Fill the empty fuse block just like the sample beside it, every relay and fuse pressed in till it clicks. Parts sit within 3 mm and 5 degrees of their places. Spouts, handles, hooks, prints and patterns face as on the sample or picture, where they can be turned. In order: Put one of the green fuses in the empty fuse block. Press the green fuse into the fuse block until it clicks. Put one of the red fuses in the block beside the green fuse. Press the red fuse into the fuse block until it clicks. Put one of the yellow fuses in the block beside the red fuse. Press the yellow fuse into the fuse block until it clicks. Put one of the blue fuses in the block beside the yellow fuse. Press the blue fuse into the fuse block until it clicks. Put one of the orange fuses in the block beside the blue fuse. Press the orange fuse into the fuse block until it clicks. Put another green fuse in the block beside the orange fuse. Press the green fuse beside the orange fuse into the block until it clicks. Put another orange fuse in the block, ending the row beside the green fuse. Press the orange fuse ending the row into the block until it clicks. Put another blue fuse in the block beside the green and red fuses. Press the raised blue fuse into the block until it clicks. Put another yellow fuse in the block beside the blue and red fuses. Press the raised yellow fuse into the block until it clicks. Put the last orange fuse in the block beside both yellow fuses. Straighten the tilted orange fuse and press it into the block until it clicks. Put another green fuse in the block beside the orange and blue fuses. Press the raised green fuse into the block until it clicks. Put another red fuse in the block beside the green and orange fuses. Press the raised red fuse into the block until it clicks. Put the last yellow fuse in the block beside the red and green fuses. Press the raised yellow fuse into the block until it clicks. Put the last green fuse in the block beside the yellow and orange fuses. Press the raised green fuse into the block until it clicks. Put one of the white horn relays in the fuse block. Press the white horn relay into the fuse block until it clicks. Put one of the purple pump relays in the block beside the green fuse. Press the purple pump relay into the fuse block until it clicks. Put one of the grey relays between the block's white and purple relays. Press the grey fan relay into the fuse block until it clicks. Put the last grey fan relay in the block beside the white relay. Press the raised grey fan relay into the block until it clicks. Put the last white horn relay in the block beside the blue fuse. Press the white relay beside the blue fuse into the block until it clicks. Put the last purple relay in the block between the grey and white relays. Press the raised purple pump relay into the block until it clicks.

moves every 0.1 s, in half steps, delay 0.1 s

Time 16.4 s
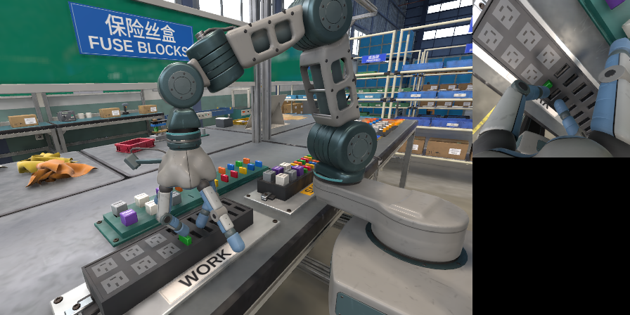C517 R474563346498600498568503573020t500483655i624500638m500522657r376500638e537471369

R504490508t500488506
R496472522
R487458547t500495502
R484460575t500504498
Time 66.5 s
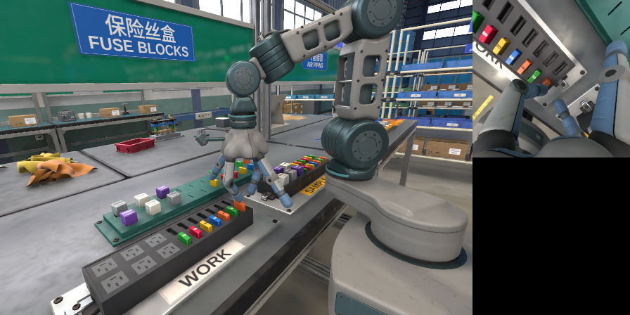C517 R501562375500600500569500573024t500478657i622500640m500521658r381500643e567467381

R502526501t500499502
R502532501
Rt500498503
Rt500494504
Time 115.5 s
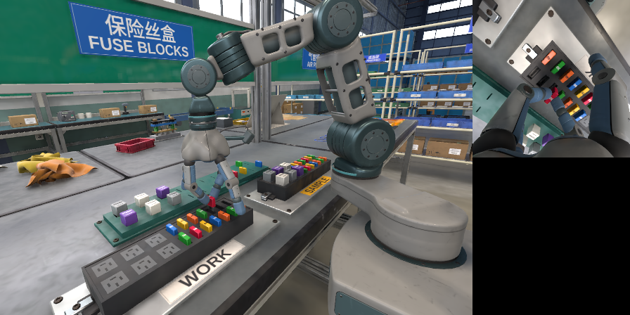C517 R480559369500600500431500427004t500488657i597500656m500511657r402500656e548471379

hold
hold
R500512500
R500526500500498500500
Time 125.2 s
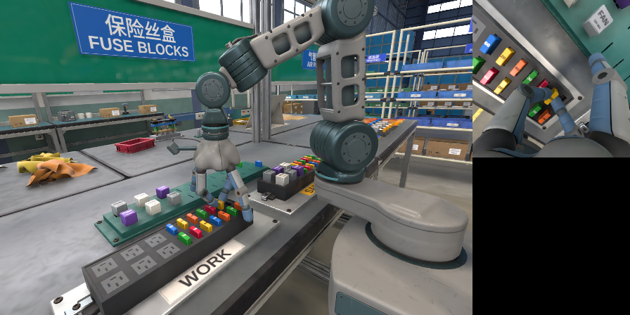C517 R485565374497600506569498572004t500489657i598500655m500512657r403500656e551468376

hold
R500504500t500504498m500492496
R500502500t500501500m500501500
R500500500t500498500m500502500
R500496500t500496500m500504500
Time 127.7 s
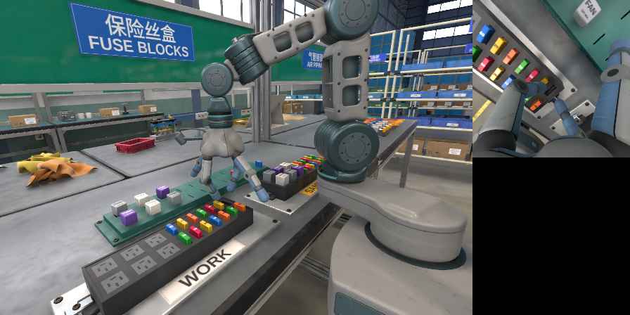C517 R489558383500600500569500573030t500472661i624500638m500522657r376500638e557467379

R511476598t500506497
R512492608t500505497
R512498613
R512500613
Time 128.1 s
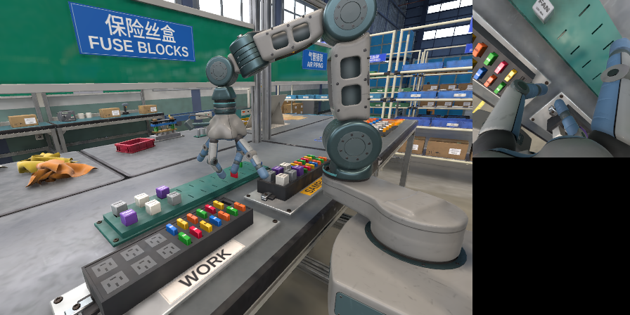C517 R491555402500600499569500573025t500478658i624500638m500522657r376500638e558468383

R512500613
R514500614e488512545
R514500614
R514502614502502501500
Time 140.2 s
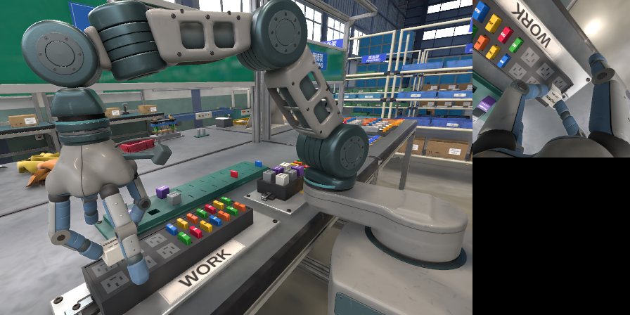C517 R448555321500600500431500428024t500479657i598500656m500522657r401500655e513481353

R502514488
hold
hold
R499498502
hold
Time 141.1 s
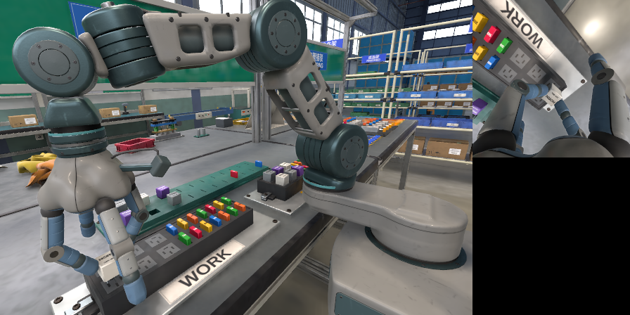C517 R448558319500600500431500428024t500479657i598500656m500522657r403500656e512482350

R502512501
R502512501
R500512500
R500512500
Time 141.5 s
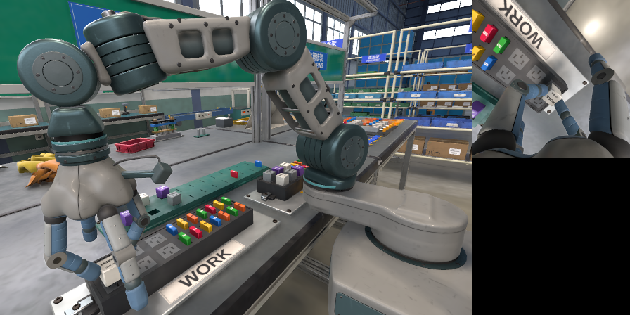C517 R448560319499600500431500428024t500479657i598500656m500522657r403500656e512482351

hold
hold
R500498500t500507497m500488495
R500494500t500502499m500496498
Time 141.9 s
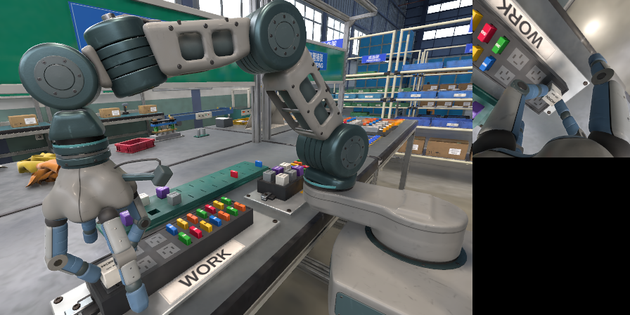C517 R448561319500600500431500428024t500479657i598500656m500522657r403500656e512482351

R501492498t500499500m500501500
R501492498t500497500m500503500
R500494500t500496500m500504500
R500496500
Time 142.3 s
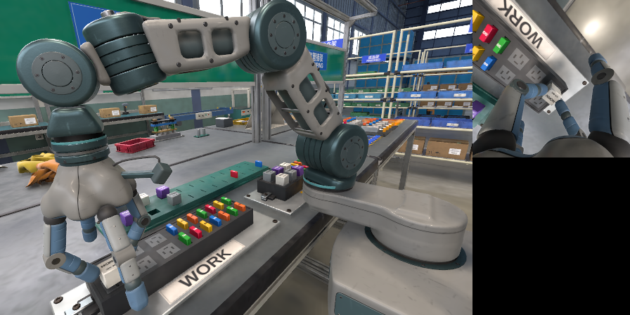C517 R448560319500600500431500428029t500477657i598500656m500524658r403500656e512482350

R500490500t500498500i509500495m500502500r491500496
R500482500t500499500i517500490r482500490
R502480501t500499500i518500489r485500491
R500484500i516500489r486500490
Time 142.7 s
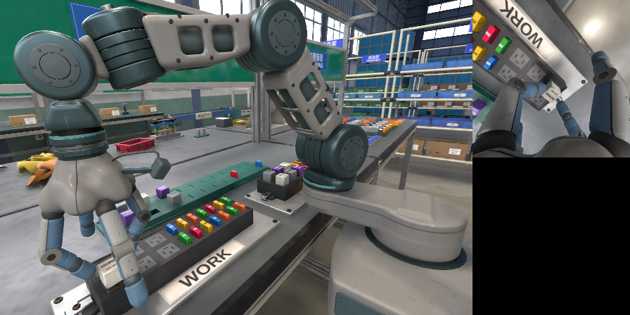C517 R448557319500600500431500428035t500474657i605500652m500527658r395500652e512482350

R500490500i511500491r488500491
Ri507500494
Ri504500496r494500495
hold
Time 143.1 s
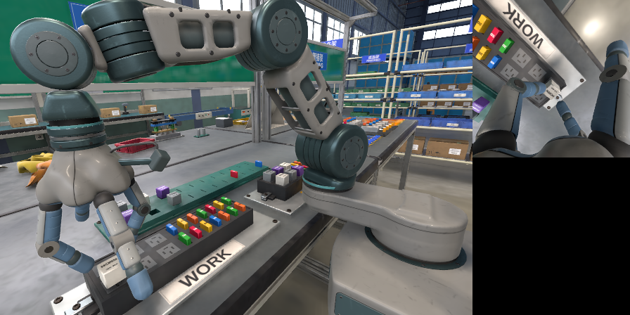C517 R448555319500600500431500428035t500473657i622500640m500527658r378500640e513481351

hold
Rt500505500i501500499m500494500
hold
Rt500505500m500494500
Rt500505500m500494500
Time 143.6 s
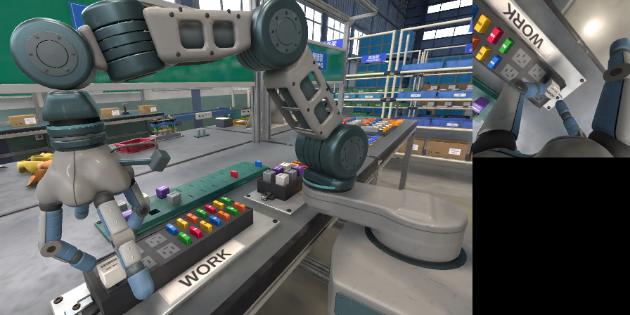C517 R448555319500600500431500428026t500477657i624500638m500523658r376500638e512481350

Rt500505500m500494500
Rt500505500m500494500
Rt500505500m500494500
Rt500505500m500494500
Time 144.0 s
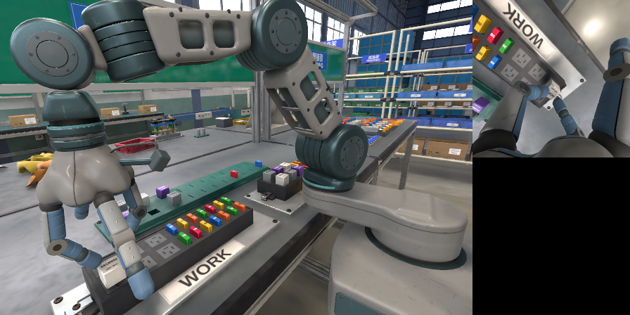C517 R448555319500600500431500428013t500483658i624500638m500516658r376500638e512481350

Rt500505500m500494500
Rt500505500m500494500
Rt500505500m500494500
Rt500505500
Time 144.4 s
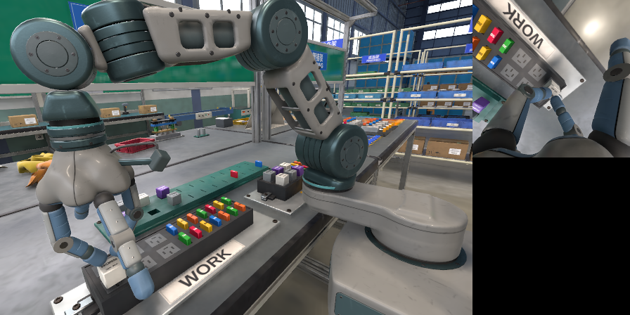C517 R448555319500600500431500428000t500490658i624500638m500509658r376500638e512481350

R499504502t500505497i499500501m500492495r501500500
R501512503t500507496i495500504m500489494r506500505
R501520503t500504498m500494497r507500506
R502522501i495500504m500494497r506500505
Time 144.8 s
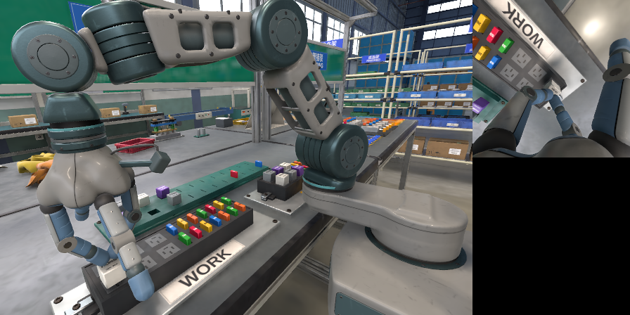C517 R448556319500600500431500428000t500492657i622500639m500507658r378500640e512481351

R502524501t500507497m500489495r506500505
R500532500501500498500t500514492i497500503m500479486r506500504
R500534500t500520487i496500504m500470478r507500505
Ri493500505r507500505
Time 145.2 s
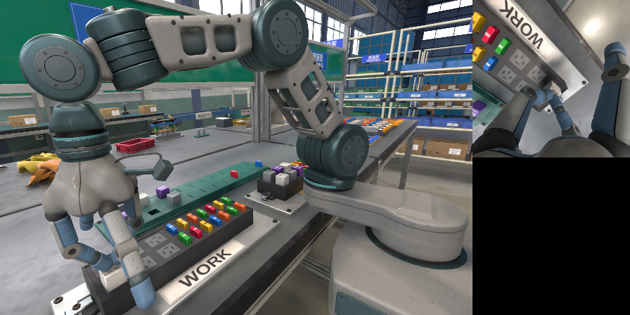C517 R448559319499600500431499428000t500493657i617500644m500506657r387500647e512482351

R499520502i493500505r507500505
R499508502i493500505r507500504
R499494502i493500505r504500502
R501478503i493500504r503500502
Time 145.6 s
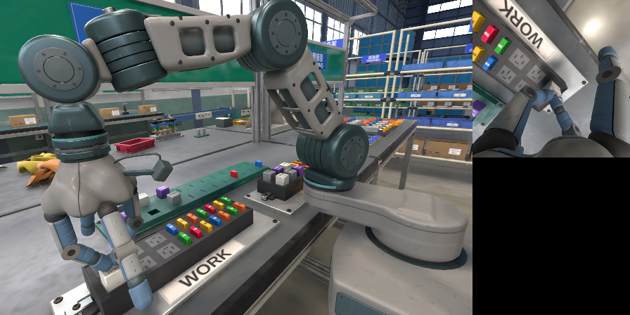C517 R448559319500600500431500428000t500493657i609500650m500506657r395500653e512482351

R502472501i494500503r504500502
Ri496500502
Ri495500503r502500501
Ri495500502r502500501
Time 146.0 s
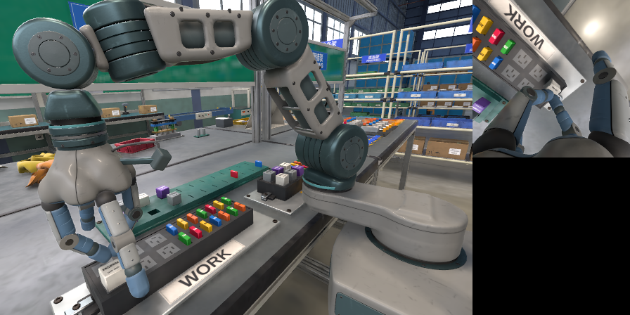C517 R448555319500600500431500428000t500493657i602500654m500506657r399500655e513481351

Rr502500501
R500496500t500519488i499500500m500471479r501500500
R500484500t500509493i507500497m500484487r494500497
R498472506t500490499i518500490m500507497r485500491
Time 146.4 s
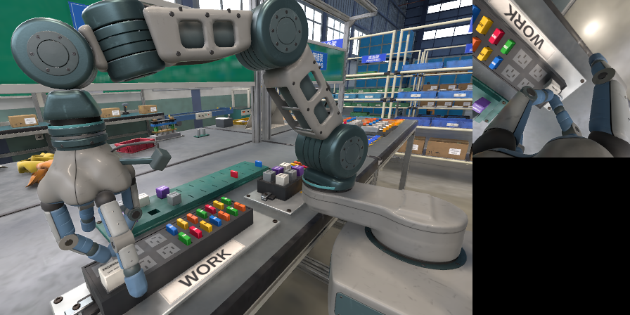C517 R448555319500600500431500428000t500493657i598500655m500506657r401500655e513481351

R490472526t500478501i523500484m500524500r485500491
R482480551t500479501m500526502r486500490
R472490577t500485501i510500491m500519502r489500491
R466496594m500508501r491500493e488512540
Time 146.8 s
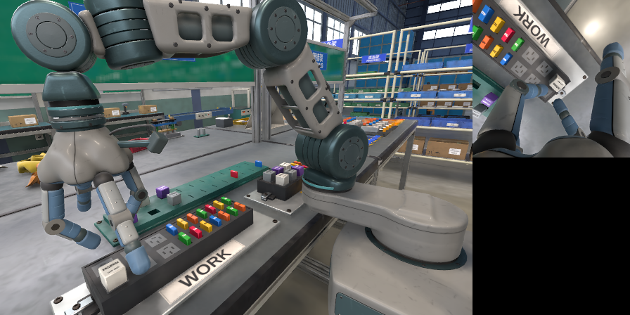C517 R446549326500600500431500428035t500473657i621500641m500527657r384500645e512480355

R463498602r494500495e482516543
R463500603
R463500602t500501500
R464502600m500499500
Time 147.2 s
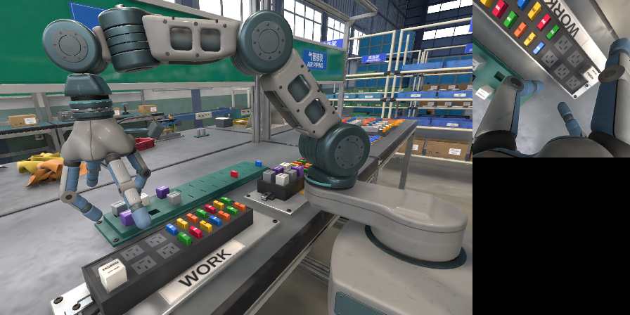C517 R438549348500600500431500428044t500468657i624500638m500531657r376500638e508484363

R467512592
R471526581
R478546562
R484560543
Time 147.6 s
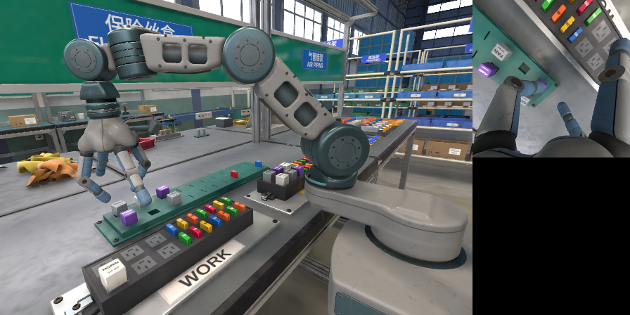C517 R432552365501600500431500427042t500470657i624500638m500530657r376500638e504487369

R492558523
R497546508
R499526502
hold
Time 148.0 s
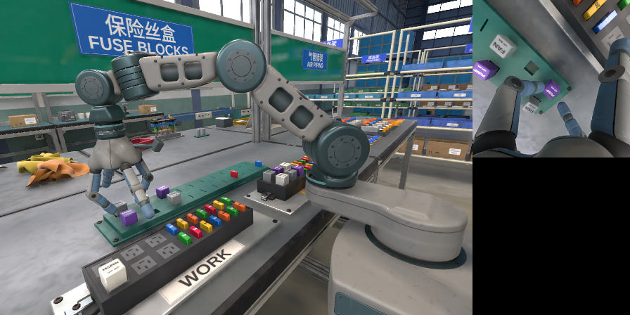C517 R430564371500600500431500427042t500470657i624500638m500530657r376500638e501491372

hold
hold
hold
R501512498t500504500m500495500
R501522498
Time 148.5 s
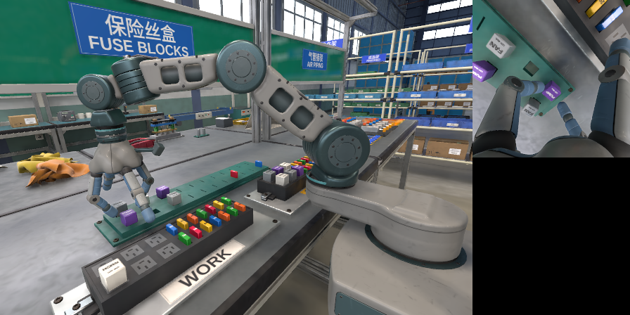C517 R430564371500600500431500428041t500470657i624500638m500530657r376500638e501491372

R502522501t500504500m500495500
R500512500t500504500m500495500
Rt500504500m500495500
R500500500t500504500m500495500
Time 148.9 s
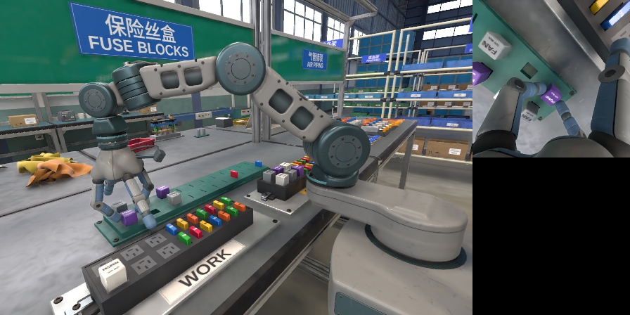C517 R430568371500600500431500428029t500475657i624500638m500524658r376500638e501492372

Rt500499500m500499500
R502494501t500503498i499500501m500494497r501500501
R502478501t500507497i496500503m500488494r504500504
R503460499t500510496i493500506m500485493r507500506
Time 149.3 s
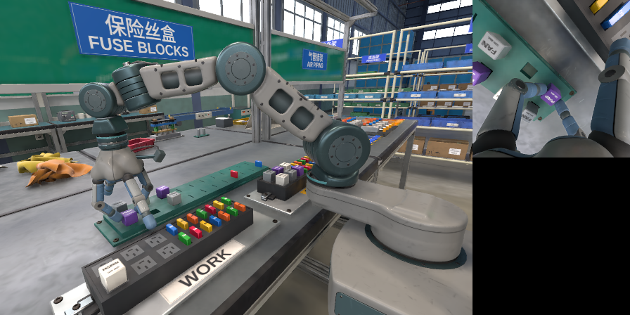C517 R430567371500600500431500428026t500476657i623500639m500521657r377500639e501491372

R510446489i493500506r507500506
R522442474i493500505m500486493r507500505e524480494
R543452456i493500505r507500505
R562468441i493500505r507500505
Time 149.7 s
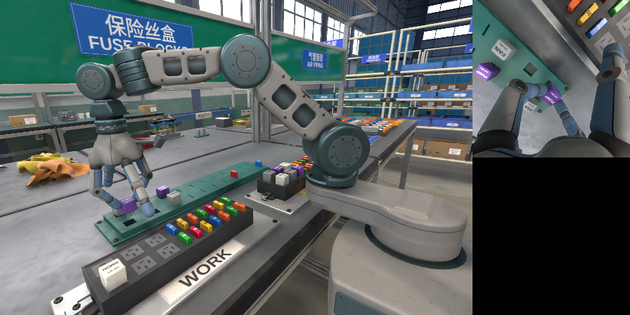C517 R433557367500600500431500428025t500477657i615500646m500521657r385500646e507486370

R571484428i493500505r507500505
R575494423i493500505r507500505
R577500423i493500504r506500504
R576500425i497500502r503500502
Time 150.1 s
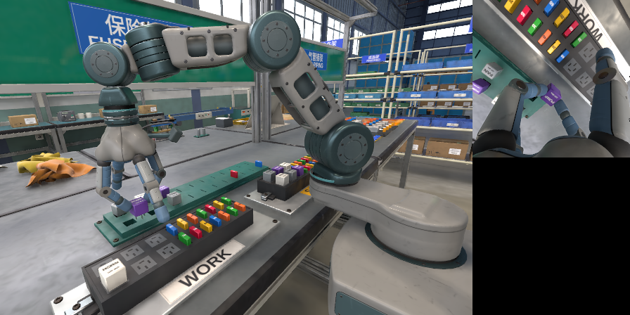C517 R446554354500600501431500428024t500477657i608500651m500521657r392500651e517480367

R571502428
R564508436i498500501r499500499
R543516456i499500500
R523518477r501500500
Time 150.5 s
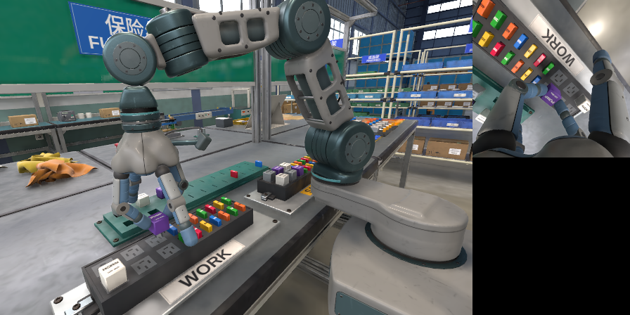C517 R461555339500600501431500428024t500477657i604500653m500521657r395500653e527475364

R509512493i498500501r503500501
Ri496500502r504500502
R500500500r505500502
Rr505500502
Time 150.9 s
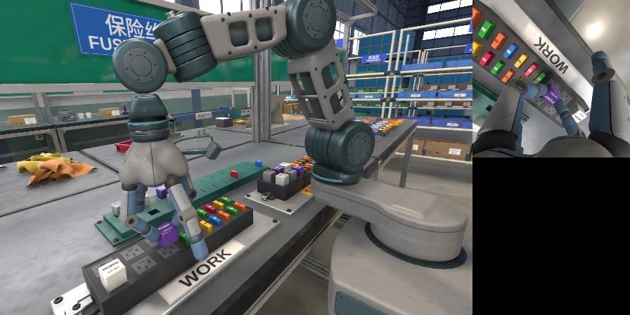C517 R464557336500600500431500428024t500477657i601500654m500521657r397500653e529474363

hold
R500504500i498500501r502500501
R500510500500498500500
R498514499
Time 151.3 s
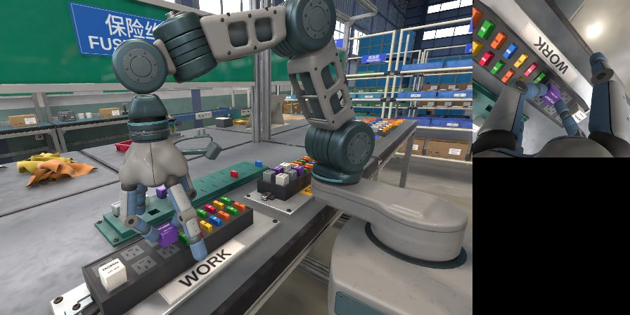C517 R464557336500600500431500428024t500477657i599500655m500521657r402500655e528474363

R500514500
R500514500
R500512500
R500512500
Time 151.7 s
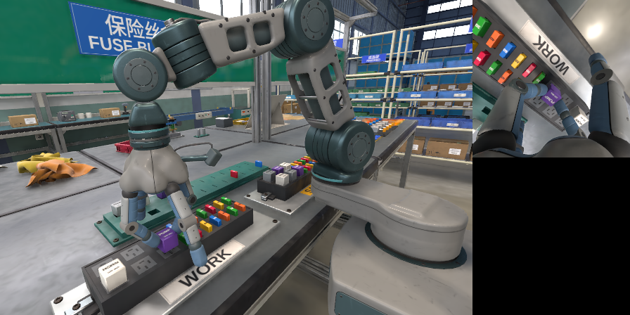C517 R464560335500600500432500427024t500477657i598500656m500520657r402500656e527475363

hold
hold
hold
R500498500t500504498m500493497
R500492500t500499500m500499500
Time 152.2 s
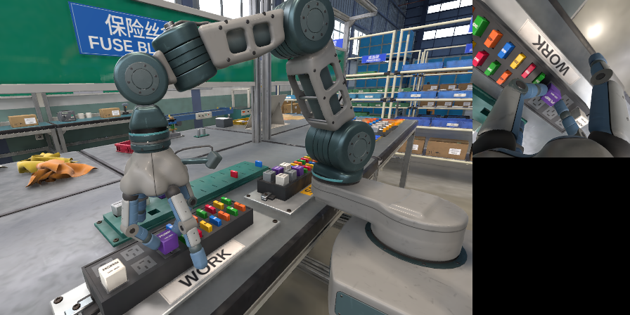C517 R464561335500600500432500427024t500477657i598500656m500521657r402500656e527475363

R500492500t500498500m500502500
R500492500t500498500m500503500
hold
R500496500t500499500
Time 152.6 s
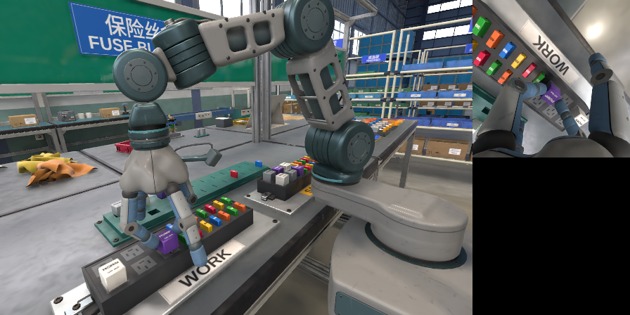C517 R464560335500600500432500427030t500475657i598500656m500523657r402500656e528475363

R502488501i512500493m500502500r488500494
R501480503i518500489m500503500r485500491
R501480503t500499500i520500487r485500491
R500484500i514500490r486500490
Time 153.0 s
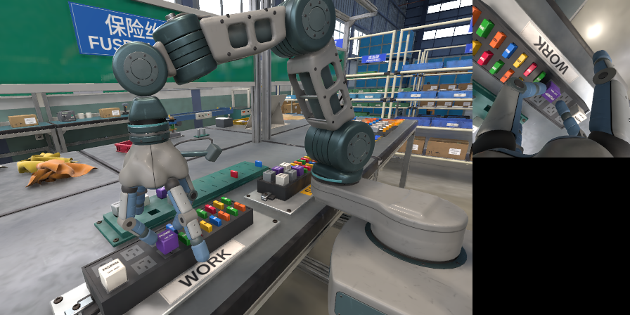C517 R464557336500600500432500427032t500474657i607500651m500525657r394500651e528474363

R500490500500502500500i509500492r489500492
R500496500r491500493
Ri503500497
Ri502500498
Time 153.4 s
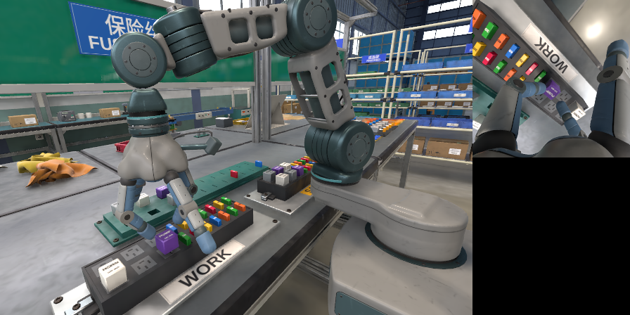C517 R464555336500600500431500428035t500473657i622500640m500527657r378500640e529474364

hold
Rt500504500m500496500r499500499
hold
Rm500496500
Rt500504500m500496500
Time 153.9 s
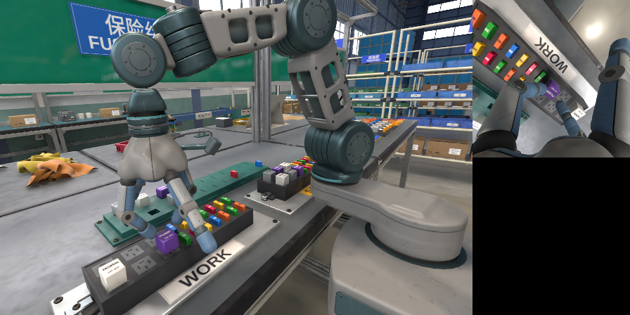C517 R464555336500600500431500428029t500476657i624500638m500524657r376500639e529474364

Rm500496500
Rt500504500m500496500
Rt500504500m500496500
Rm500496500
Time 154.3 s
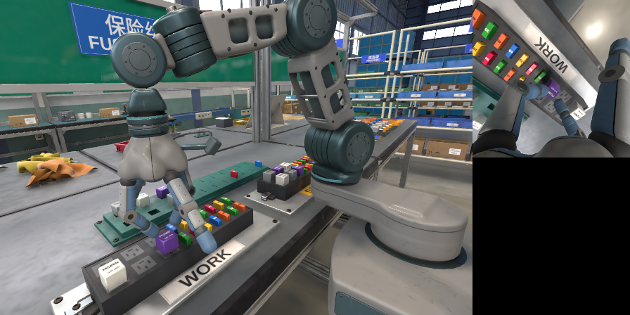C517 R464555336500600500431500428021t500480657i624500638m500520657r376500638e529474364

Rt500504500m500496500
Rt500504500m500496500
Rt500504500m500496500
Rt500504500m500496500
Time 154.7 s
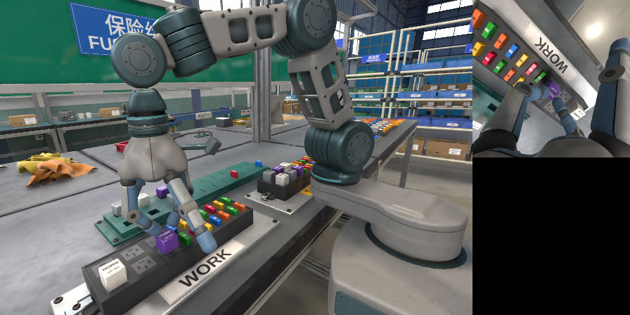C517 R464555336500600500431500428011t500485657i624500638m500515657r376500638e529474364

Rt500504500m500496500
Rt500504500m500495500
Rt500504500m500495500
Rt500504500m500495500
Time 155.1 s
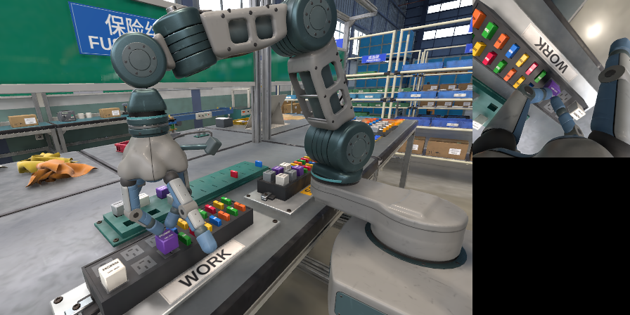C517 R464555336500600500431500428000t500491657i624500638m500510657r376500638e529474364

R500504500t500502499m500496498
R501512503t500509495i498500502m500486492r502500502
R501520503t500504498i493500506m500493497r507500506
R502522501t500503499i493500506m500495498r507500506
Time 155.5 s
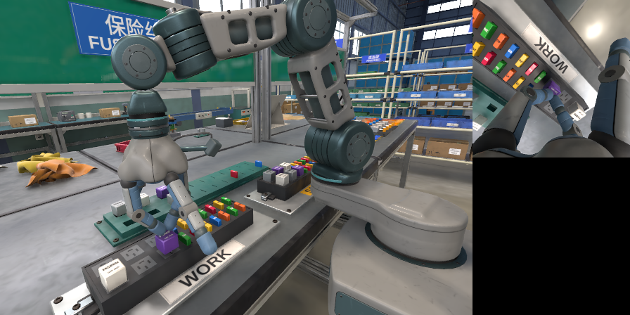C517 R464556336500600500431500428000t500493657i623500639m500507657r377500639e529474364

R502524501
R502532501t500510495i496500503m500486492r504500503
R500532500t500516490i495500503m500476484r504500503
Rt500519487i493500505m500472479r506500505
